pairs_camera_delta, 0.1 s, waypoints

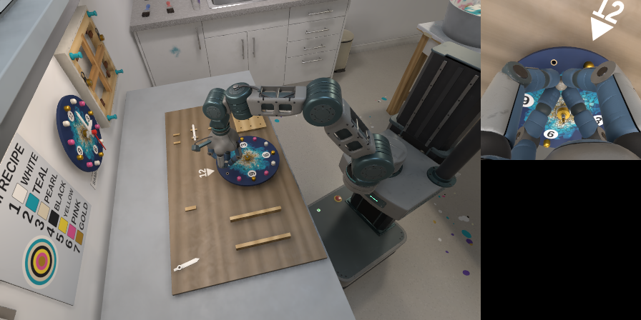R -51 3 951, 6 63 78, 21 -77 60, 11, tips 0 -15 157, 15 0 157, 0 15 157, -15 0 157. Base. Camera 839, -6 -63 -77

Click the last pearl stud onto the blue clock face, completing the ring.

position x=-1 y=+10 z=-9 rotation rx=-0.2 ry=+0.1 rz=-0.1 grip=-11 thumb thumb_x=+0 thumb_y=+4 thumb_z=-2 index index_x=-6 index_y=+0 index_z=-3 middle middle_x=+0 middle_y=-7 middle_z=-3 ring ring_x=+7 ring_y=+0 ring_z=-3 | base forward=+0 left=+0 turn_left=+0.0
